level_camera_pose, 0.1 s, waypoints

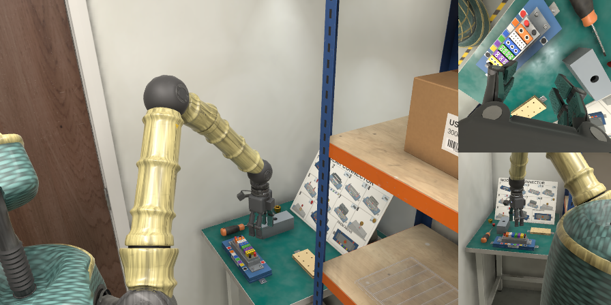R 68 891 1235, 0 100 -1, 54 0 84, 72. Camera 1009, -2 43 90, 100 6 0
R517723559500600499554500584072

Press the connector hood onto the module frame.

R521722567500600500529500596072
